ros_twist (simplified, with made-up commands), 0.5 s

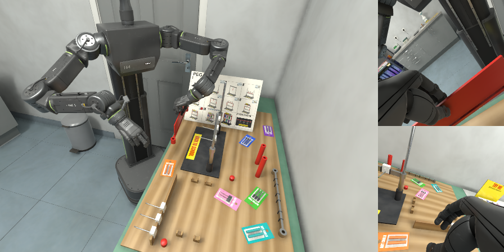R 550 -187 211, 2 30 -95, 97 24 10, 30, tips 13 18 104, 20 60 106, 5 61 105, -8 34 55, -18 33 50. L 418 76 173, -6 -4 -100, 69 72 -7, 0, tips 12 -34 104, 20 -44 106, 6 -45 105, -9 -36 47, -18 -35 43. Base. Camera 1087 -373 706, -64 48 -60, 58 81 4

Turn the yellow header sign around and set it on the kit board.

right_twist: {linear: {x: 0.000, y: 0.000, z: 0.000}, angular: {x: 0.00, y: 0.00, z: 0.00}}
right_gripper: {position: 0.030}
right_thumb: {thumb_x: 0.000, thumb_y: 0.000, thumb_z: 0.000}
right_index: {index_x: 0.000, index_y: 0.000, index_z: 0.000}
right_middle: {middle_x: 0.000, middle_y: 0.000, middle_z: 0.000}
right_ring: {ring_x: 0.000, ring_y: 0.000, ring_z: 0.000}
right_little: {little_x: 0.000, little_y: 0.000, little_z: 0.000}
left_twist: {linear: {x: -0.005, y: -0.001, z: -0.115}, angular: {x: -0.02, y: 0.00, z: -0.13}}
left_gripper: {position: 0.000}
left_thumb: {thumb_x: 0.000, thumb_y: 0.000, thumb_z: 0.000}
left_index: {index_x: 0.000, index_y: 0.000, index_z: 0.000}
left_middle: {middle_x: 0.000, middle_y: 0.000, middle_z: 0.000}
left_ring: {ring_x: 0.000, ring_y: 0.000, ring_z: 0.000}
left_little: {little_x: 0.000, little_y: 0.000, little_z: 0.000}
cmd_vel: {linear: {x: 0.000, y: 0.000}, angular: {z: 0.000}}
